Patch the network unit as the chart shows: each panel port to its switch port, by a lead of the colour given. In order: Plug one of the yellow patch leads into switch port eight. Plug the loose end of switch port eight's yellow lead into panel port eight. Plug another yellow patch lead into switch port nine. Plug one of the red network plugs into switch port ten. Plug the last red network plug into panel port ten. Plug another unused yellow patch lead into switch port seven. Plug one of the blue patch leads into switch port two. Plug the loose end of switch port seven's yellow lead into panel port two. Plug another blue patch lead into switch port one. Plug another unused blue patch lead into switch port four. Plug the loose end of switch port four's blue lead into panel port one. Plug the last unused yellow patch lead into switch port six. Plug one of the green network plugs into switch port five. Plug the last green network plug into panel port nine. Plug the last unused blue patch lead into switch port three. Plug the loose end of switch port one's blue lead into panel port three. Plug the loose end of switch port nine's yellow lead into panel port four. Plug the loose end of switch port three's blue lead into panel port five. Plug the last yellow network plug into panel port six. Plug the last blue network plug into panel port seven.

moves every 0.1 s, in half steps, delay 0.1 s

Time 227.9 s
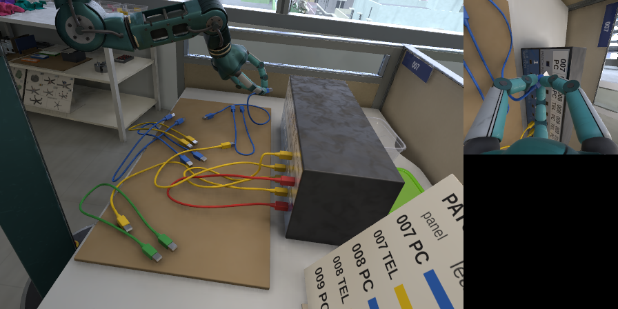C535 R524575440579561509553441439008t500485651i506504651m487508651e424536407

R511502489530550511500t499508496m508490494
R515518491528544509500t499508496m508490494
R524558496521528506500t499509495m509489493
R530590498510514503500t499511494i497499498m511488492
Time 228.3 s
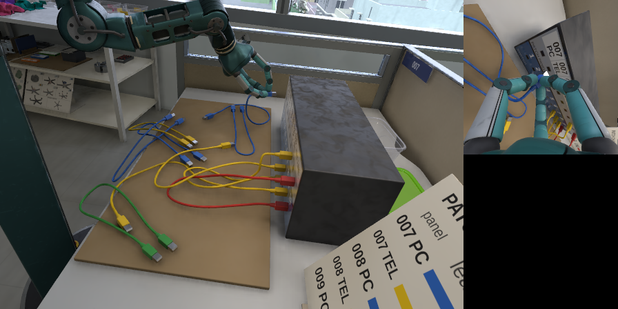C535 R526576437574567495530460414008t500485651i506504651m487508651e425536408

R522590497t499509495i499500499m509489493
R512570494500502500500t499510495i498499499m510488493
R505544494t499510495i490494493m511489492
R501522496t499510495m511489493
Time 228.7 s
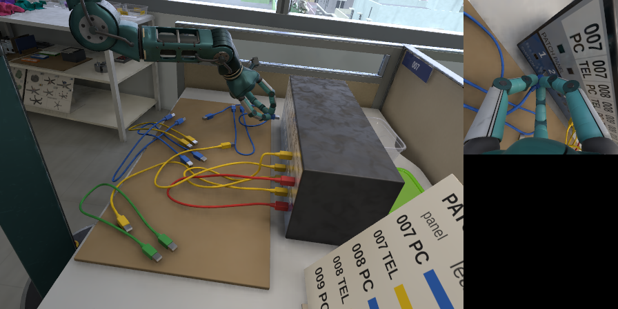C535 R531593436573568493525464410007t500486651i505503650m487508651e430535409

R500510500t499507497i500501500m507491495
R500504500t499507497i505503504m507490495
Rt499508497i506503504m508490495
Ri498499499m508491495
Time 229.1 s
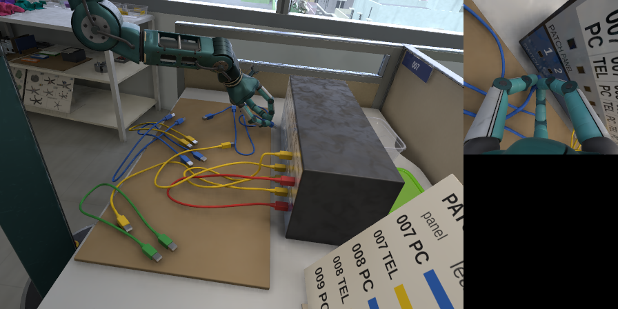C535 R531596436573568493525464410005t500485651i502501648m487508651e431535409

Rt500504498i500500499m504495497
Rm505495497
Rm505495497
Rm505495497
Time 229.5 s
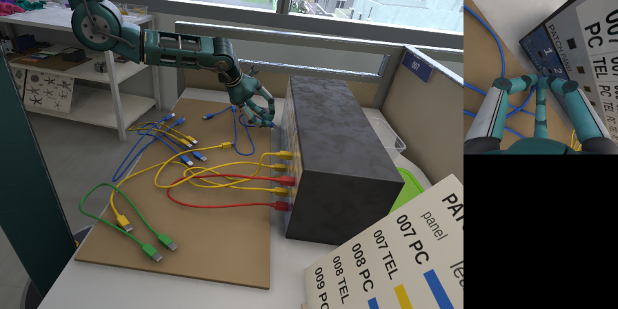C535 R531596436573568493525464410006t500485651i503502648m486508651e431535409

Rm505495497
Rm505495497
Rt500505498i499500500m506494497
Ri499499500m506494497
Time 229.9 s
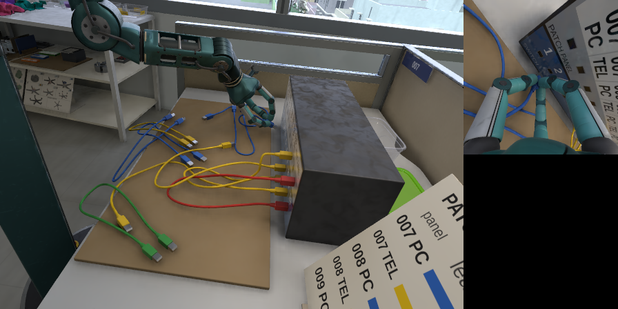C535 R531596436573568493525464410007t500485651i504502649m486508651e431535409

Rm506494497
Rm506494496
Rt500506497m506494496
Rm506494496
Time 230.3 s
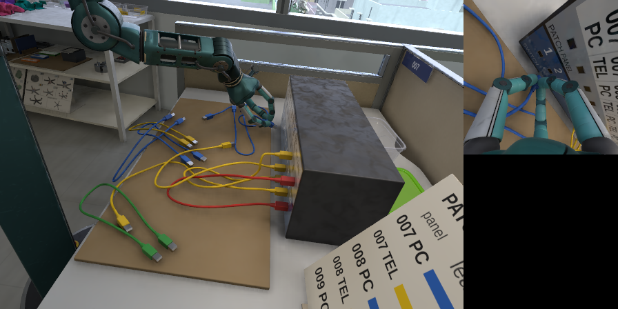C535 R531596436573568493525464410006t500485651i503502649m486508652e431535409

Rm506494497
Rm506494497
Rm506494497
Rm506494496
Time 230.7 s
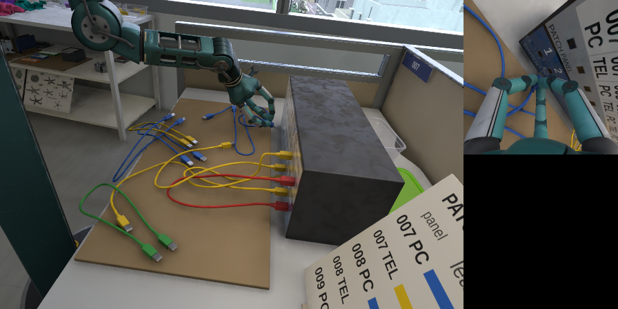C535 R531596436573568493525464410006t500485651i503502649m486508652e431535409

Rm506494496
Rm506494496
R498500499499500492500m506494496
R498502499496500482500m506494496
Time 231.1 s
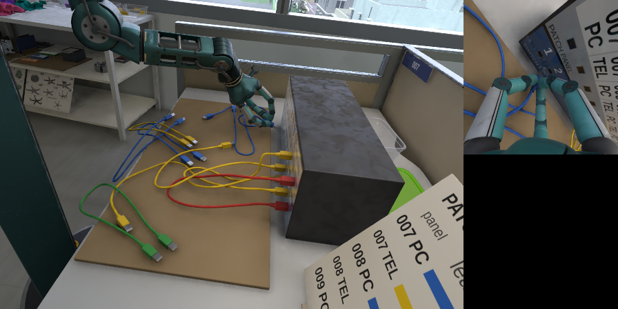C535 R531596436573568493525464410006t500485651i503502649m486508652e431535409

R497504498496502476500m506494497
R497504498495502473500m506494497
R498502499495500473500m506494497
R498502499497500475500t500505498m507494496
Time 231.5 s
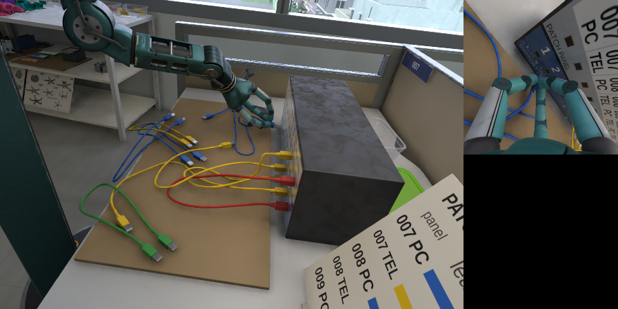C535 R531597435582556490518459411006t500485651i503501649m486508652e427535408

R498504499497500475500m507494496
R498504496496500476500m507494496
R498502496496500482500m507494496
Rm506494496
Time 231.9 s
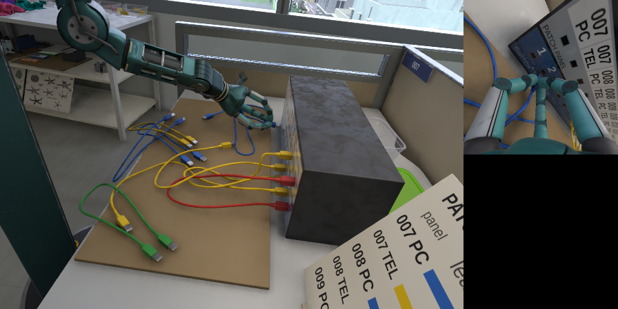C535 R531597434591539489509454412006t500485651i503501649m486508652e424536407

Rm507494496
Rm506494496
Rm506494496
Rm506494496
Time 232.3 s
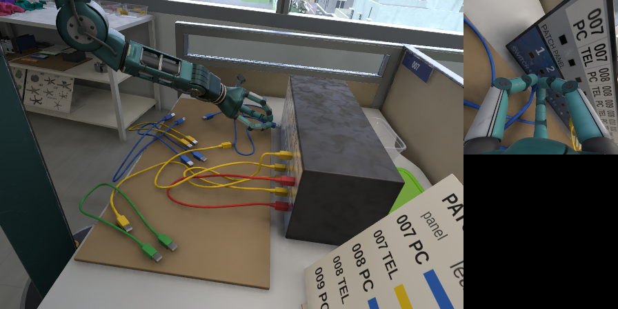C535 R531597434593536489508453412006t500485651i503501648m487508651e424536407

Rm506494497
R502500501499498494500m506494497
R500500500497498488500m506494497
R499498502497498485500m507494496
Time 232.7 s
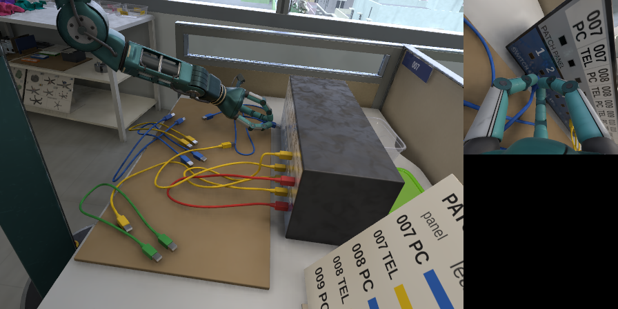C535 R531597434594533490507453412006t500485651i503501649m486508652e424536407

R497498500495496483500m507494496
R500500497496498489500m507494496
Rm507494496
Rm507494496
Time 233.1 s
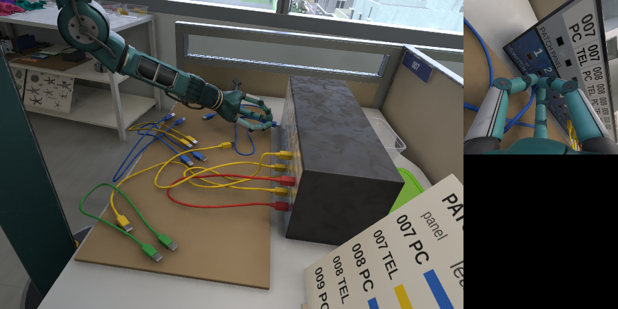C535 R531596434596525490504450414006t500485651i503501649m486508652e425536408

Rm507494496
Rm507494496
Rm507494496
Rm507494496
R502498501m507494496
R504498501m507494496
R506498499m507494496
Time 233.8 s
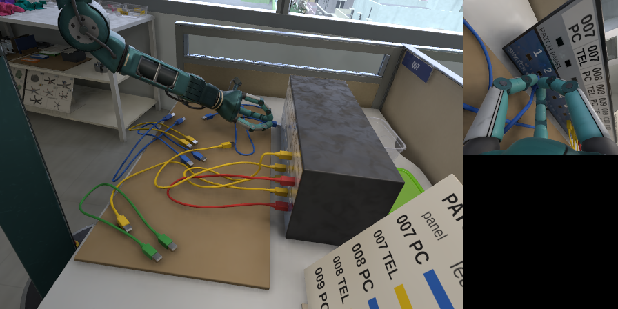C535 R531596434596525490504450414006t500485651i503501649m486508652e425536408

R507500498m507494496
R508500499m507494496
R511500499m507494496
R508500499m507494496
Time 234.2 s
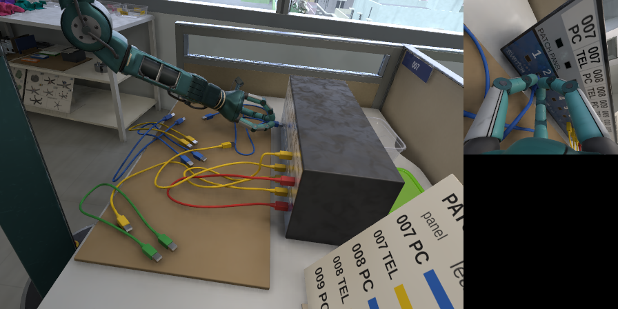C535 R533596434596525490504450414006t500485651i503501648m486508652e426535408

R507500498m507494496
R508502499t500507497i498499499m508493495
Rt499508496i496498497m509492494
Rt499509495i495497496m511491493
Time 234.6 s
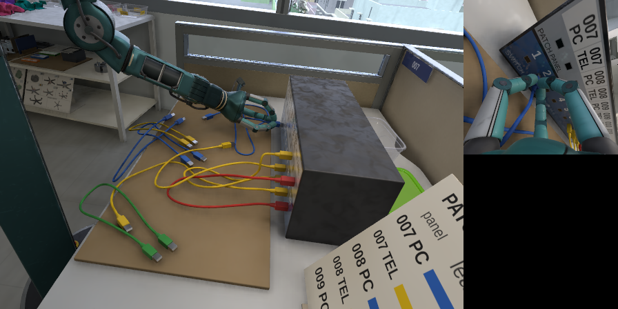C535 R534596434596525490504450414005t500485651i502501648m487508651e427535408

Rt499510495i495497497m512490493
Rt499511494i494496496m513489491
Rt499512494m514488491
Rt499512494m514488491
R506498499t499512494m514488491
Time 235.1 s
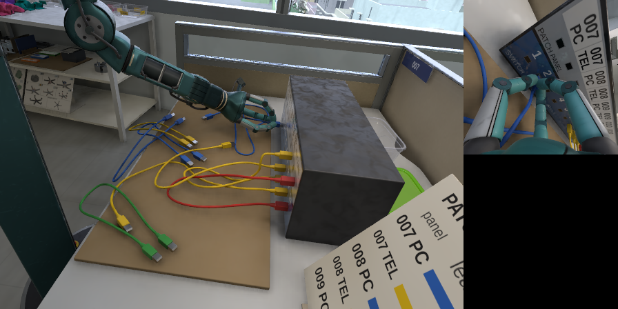C535 R534596434596525490504450414003t500486651i500500647m487507651e428535408

R508498499t499512494m514488491
Rt499512494m514488491
R511498499t499512494m514488491
Rt499512494m514488491
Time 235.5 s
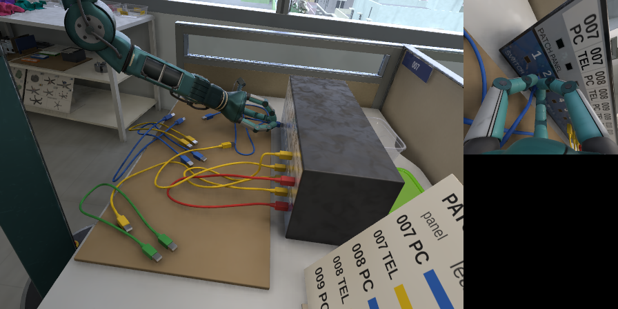C535 R534596434596525490504450414003t500486651i500500647m487507651e428535408

Rt499512494m514488491
Rt499512494m514488491
Rt499512494m514488491
Rt499512494m514488491
Rt499512494i495497497m514488491
Rt499510495i496498497m512490492
R504500501t500504498i498499499m505495497
R500500500t500499500i501500500m499500500
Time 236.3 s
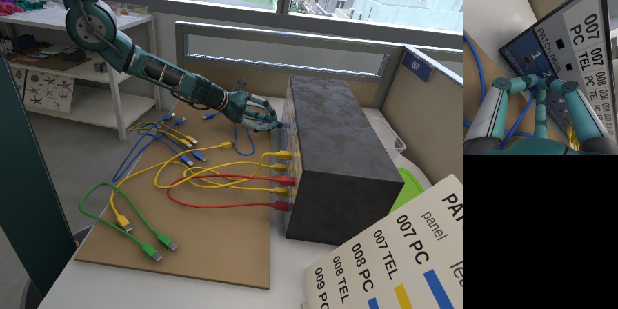C535 R535596434596525490504450414003t500486651i500500647m487507651e428535409

R498500503502500507500t500499500
R496502502504500518500t500499500i502501500m499501500
R493504502504502524500t500498500i502501500m499501500
R490506500505502527500
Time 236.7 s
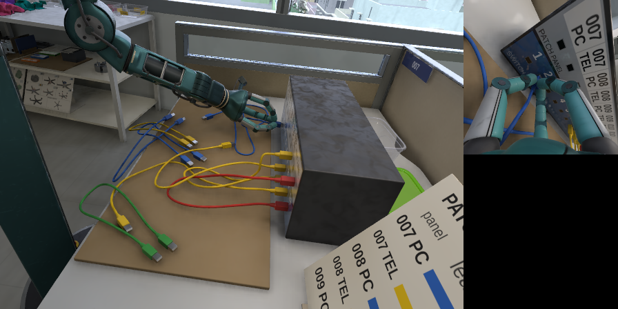C535 R534597434595530491507451413007t500483651i501501647m485509651e427535408

R490506500505502529500t500500499
R493506499506504531500t500502499m501500499
R496504499504504524500t500503500i498499499m502499500
Rm502499500
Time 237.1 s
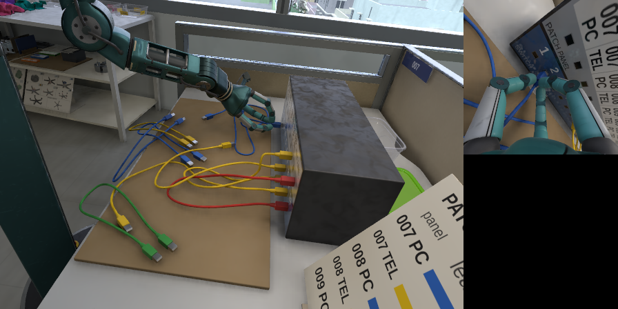C535 R532598434586550490515457411010t500483650i504502648m485509651e427535408

hold
Ri497498498
Rt500502502i506504504m502499501
R500502500i507504504
Rt500498501m502499501
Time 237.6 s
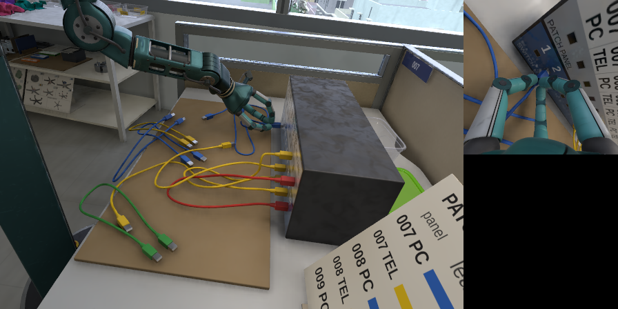C535 R532598434584554490516458411007t500485652i505503649m487508651e427535408

Rm504498501
Rm504498500
Rm505497500
Rm505497499
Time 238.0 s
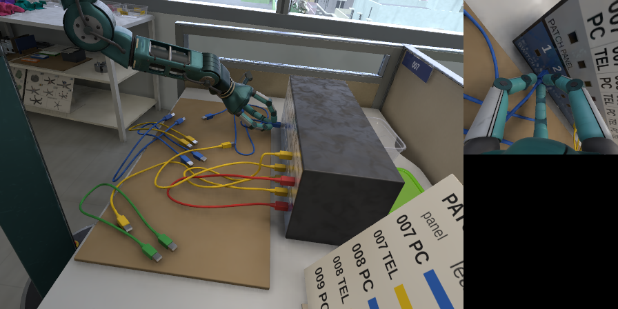C535 R532599434584554490516458411011t500483653i511507652m490506653e427535408

Rt500503499i497498499m504498498
Rt500506497i493496496m507496495
hold
Rt500506498i493496496
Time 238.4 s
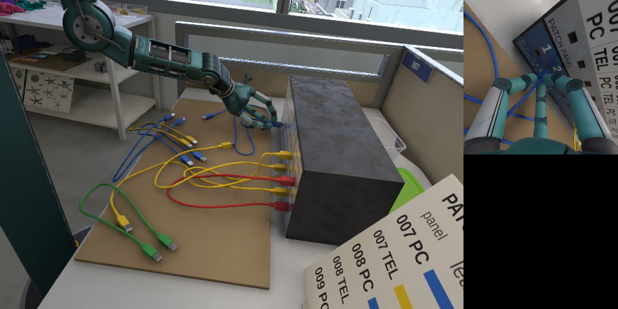C535 R532599434584554490516458411008t500484652i511506652m493504652e427535408

Rt500506498i492495496m507496496
Rt500507497i491495495m508495495
Rt500508497i490494495m509495495
Rt500509496i489493494m510494494
Ri488493493m511494493
Rt500510495i486492492m513493492
Rt500509496i488493493m511493493
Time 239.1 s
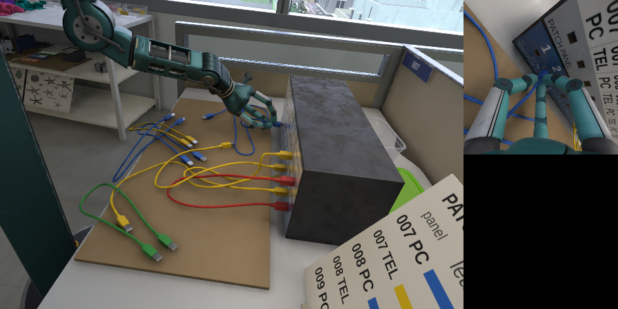C535 R532598434584553490516458411007t500486652i511506652m493504652e427535408

Rt500510495i487492492m512493492
Rt500512494i484491490m515491490
R502500497t500513493i483490489m516491489
R505500497
R510498497
R514498498
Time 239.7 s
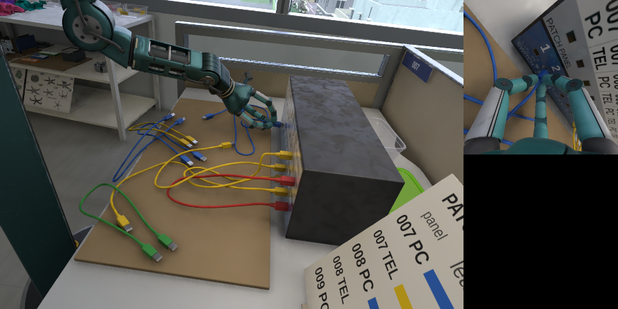C535 R532598434584553490516458411006t500486652i510506652m493504652e427535408

R517496498
R522496497
R525494497500500500500
R524494499
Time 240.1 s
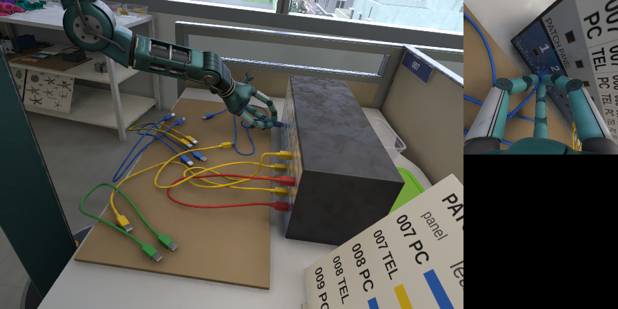C535 R532598433583554490517458411006t500486651i510506651m493504652e428535408

R524494499
hold
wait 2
R523496500
R524498501
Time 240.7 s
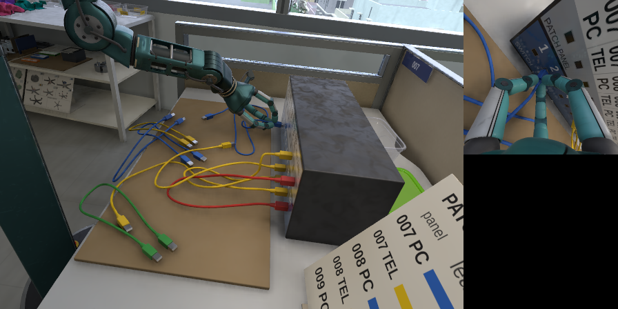C535 R533598433583555490517458411006t500487651i510506651m493504652e429535408

R524500501
hold
hold
hold
hold
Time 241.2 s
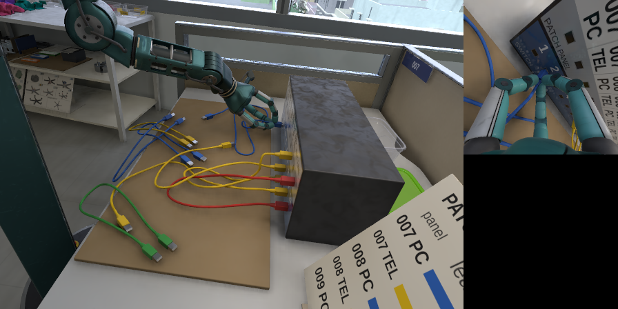C535 R533598433583555490517458411006t500487651i510506651m492504652e429535408

hold
hold
R523500500
hold
R524500501
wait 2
R520500500
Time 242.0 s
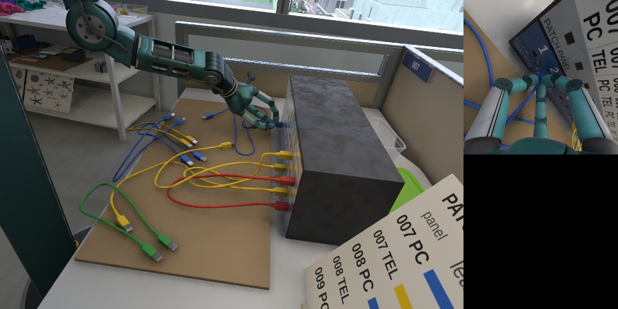C535 R534598433583554490517458411006t500486651i510506651m493504652e429535409

hold
hold
R510500500
R503500502
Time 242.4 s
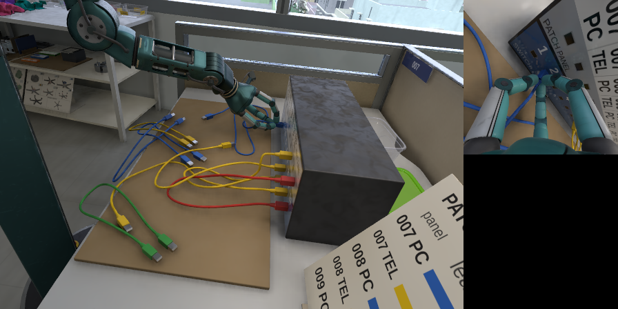C535 R534598433583554490517458411006t500486651i510506651m493504652e430535409

R500502503
R498502503t500512494i484491490
Rt500508496i489493494m511494493
Rt500501499i498499498m500500498
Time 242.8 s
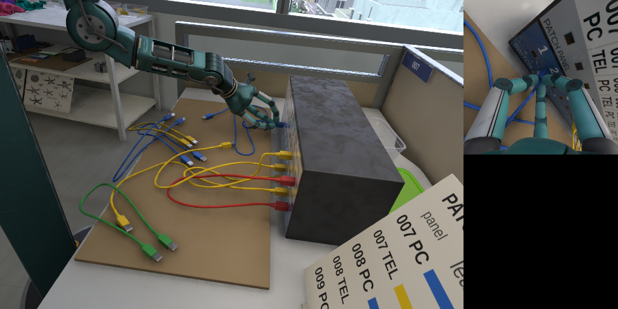C535 R534598433584554490516458411006t500486651i510506651m493504652e429535408

R498500503t500497501i505503501m493504501
Rt500496501i506503501m492505501
Rt500496501i506503501m492505501
R501500498t500498501i503502501m496502501
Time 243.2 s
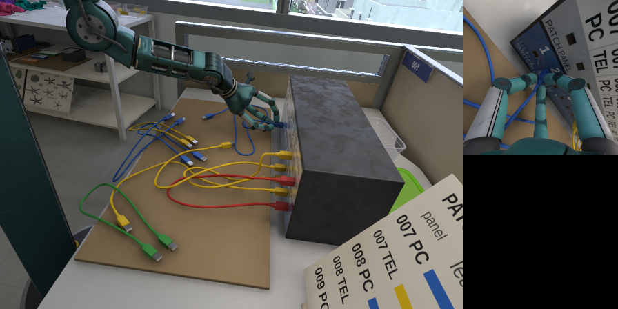C535 R533598434584554490517458411016t500483652i514508652m486508652e429535408

R498498499i501500500m499500500
R493496499t500498500i502501500m498501500
R484490500
R478480503
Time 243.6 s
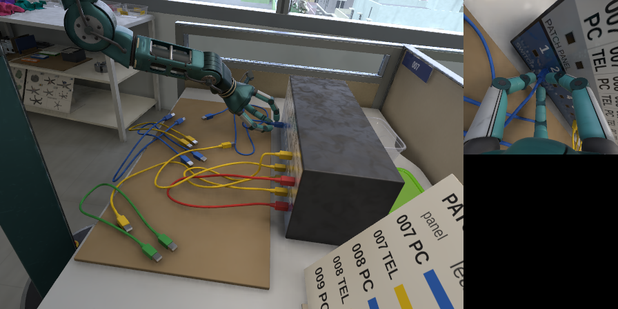C535 R532598434584554490517458411022t500481653i517510652m483510652e428535408

R472462503
R471446505
R478450503
R486464502
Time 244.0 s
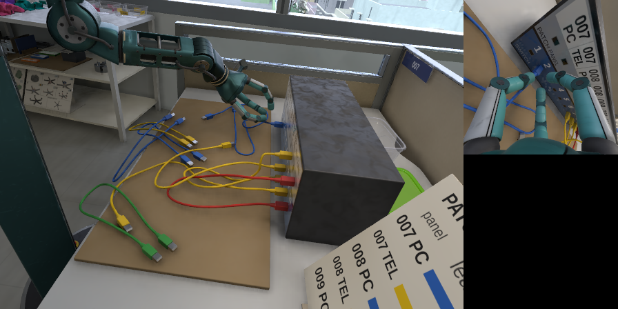C535 R526589434584554490517458411024t500480653i518510652m482510652e420535406

R494482501
R500492500
hold
hold
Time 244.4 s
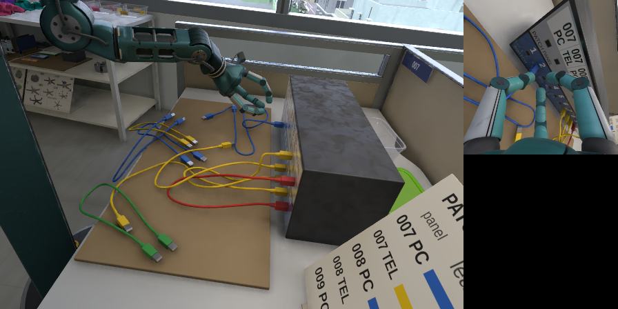C535 R525585435583554490517458411024t500480653i518510652m482510652e418535405

hold
R486502486498494506500
R466504468496486512500
R446506452495476516500
R431508443495470519500
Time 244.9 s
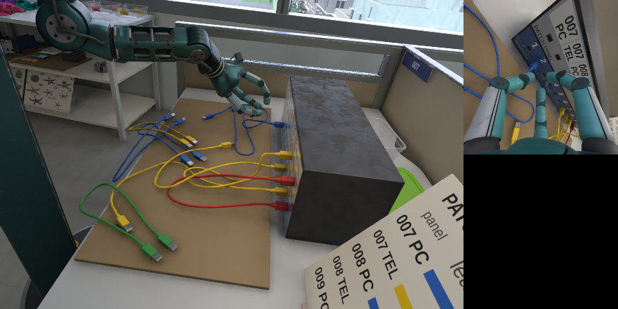C535 R522586431582557493523457413024t500480653i518510652m482510652e415535405

R425506441497466520500
R422506441497466520500
R420510440498466519500
R421514442499468517500
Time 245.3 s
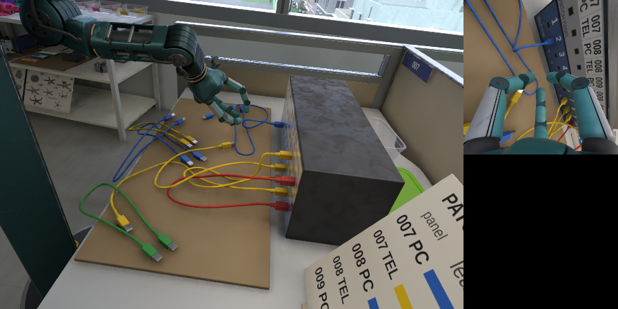C535 R506587419572568510549460422024t500480653i518510652m482510652e408534409

R432516454500474516500
R447516463500482513500
R467514477500488510500
R481510488
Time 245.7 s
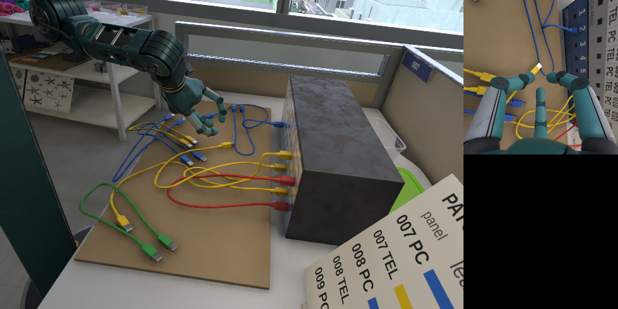C535 R491590410562575524567466434024t500480653i518510652m482510652e409534414

R492506494498498503500
hold
hold
hold
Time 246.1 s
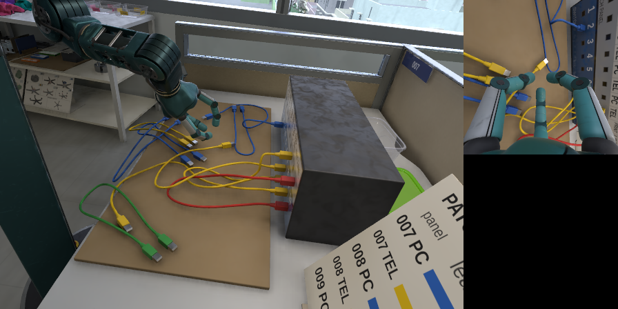C535 R489591408559576526570468436024t500480653i518510652m482510652e410534415

R530522511500498500500
R555542521502496501500
R552548521
R534546514
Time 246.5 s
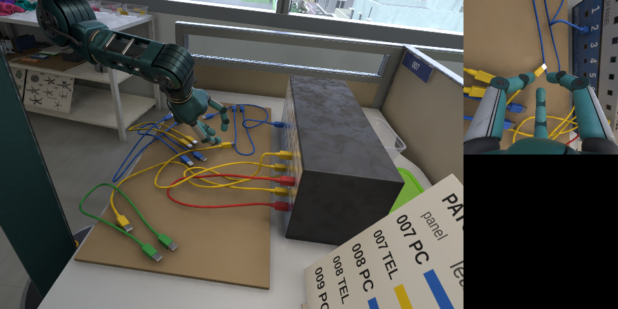C535 R496597411558577527571468437024t500480653i518510652m482510652e415535411

R520540510
R511532506
R503520502
hold
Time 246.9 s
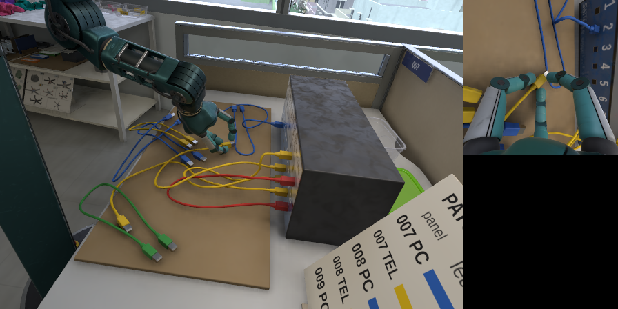C535 R500604413558576528571468437023t500481652i518510652m483510652e420535409

Rt500503501i496498500m503498501
hold
Rt500504500i496498500m504498500
Rt500505500i496498500m505497500
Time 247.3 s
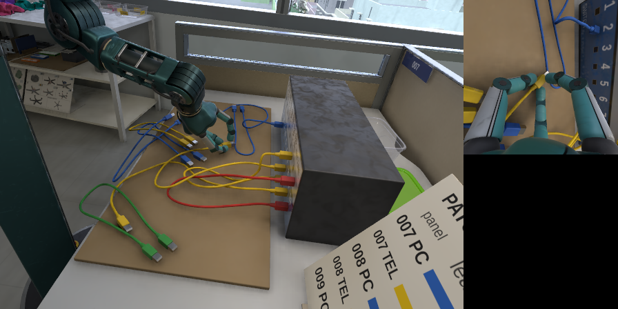C535 R499604413558576528571469437018t500483652i515509652m484509653e420535408

R504508498497500500500t500499500i496498500m500500499
R504508498i496498500
Ri496497500
Rt500499501i499500500
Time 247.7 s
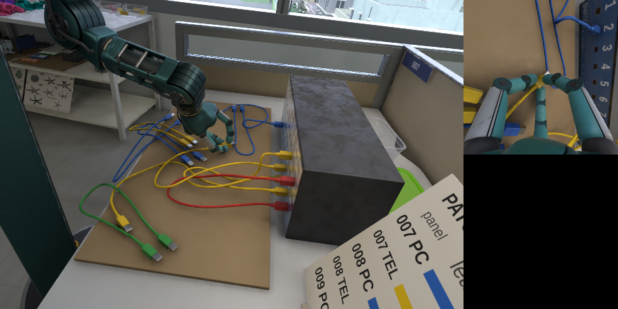C535 R500605413558576528571468437014t500484652i511506653m485509652e420535408

Rt500503499i495497497m505497498
Rt500508497i490494493m511494495
Rt500511495i487493491m515491492
Ri488493493
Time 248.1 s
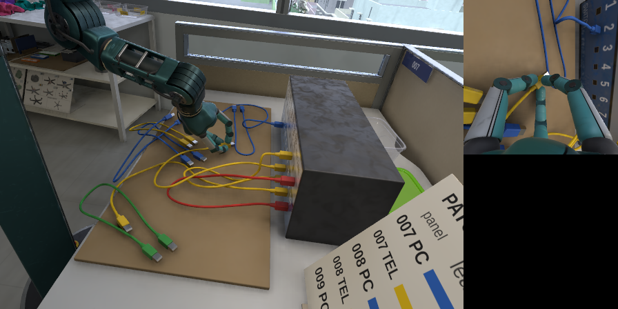C535 R500605413558576528571468437010t500485651i508505651m486508651e420535408

Ri489494494m513492493
R501508498
Rm513492493
hold
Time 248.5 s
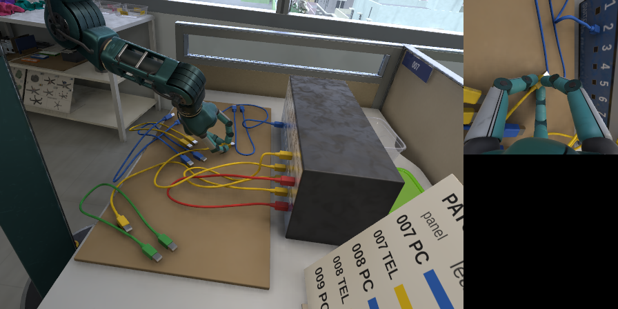C535 R500605413559576527571468437009t500486651i507504650m487508651e420535408

hold
Ri491494495m513491493
Rm512491493
Rm512491492
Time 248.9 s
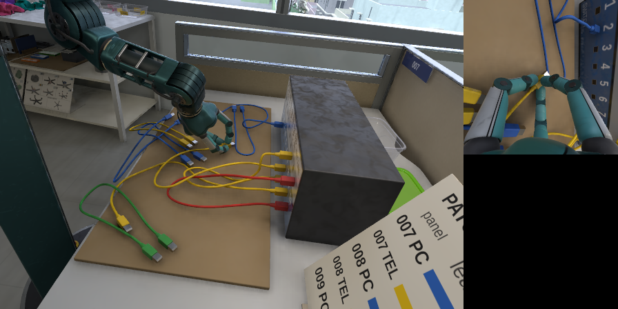C535 R500605413559576527571468437009t500486651i507504650m487508651e420535408

Rm512491492
R501504498i491495495m512491492
R501496498m512490492
R501490498m512490492
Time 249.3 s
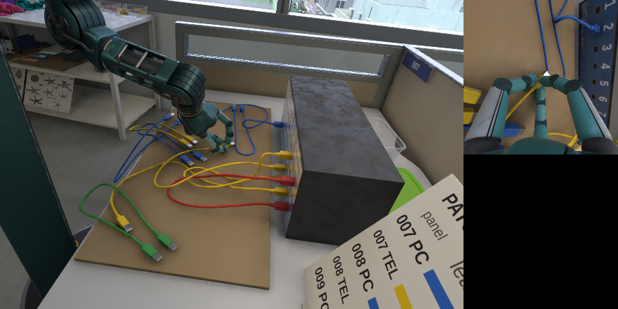C535 R500605413559576527571468437009t500486651i507504650m487508651e420535408

R501486498i494496497m512490493
R500482500t500507497i502501501m508492495
R499480502i503501502m508491495
R500478503501500498500t499508496i503501502m508491494
